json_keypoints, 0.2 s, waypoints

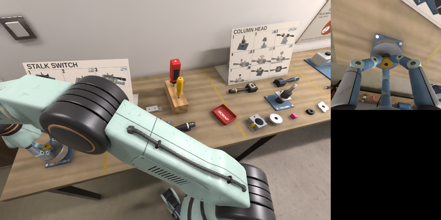R 457 439 944, 0 0 -100, -54 -84 0, 22, tips 0 -18 147, 17 10 147, -17 10 147. Base. Head -33 54. Camera 36 170 1466, 49 -32 -81, -55 -84 0
{"arm": {"points": [457.0, 438.9, 1064.0, 468.1, 456.5, 944.0, 445.5, 421.5, 944.0], "thumb": [0.0, -17.9, 146.8], "index": [16.6, 9.9, 146.8], "middle": [-16.6, 9.6, 146.7]}, "base": [0.0, 0.0, 0.000], "head": [-0.577, 0.943]}

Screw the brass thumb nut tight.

{"arm": {"points": [456.9, 439.0, 1064.6, 464.0, 450.6, 944.6, 449.4, 427.5, 944.6], "thumb": [0.0, -12.0, 144.3], "index": [9.7, 4.9, 143.8], "middle": [-9.1, 5.7, 143.7]}, "base": [-0.1, -0.1, 0.000], "head": [-0.575, 0.943]}
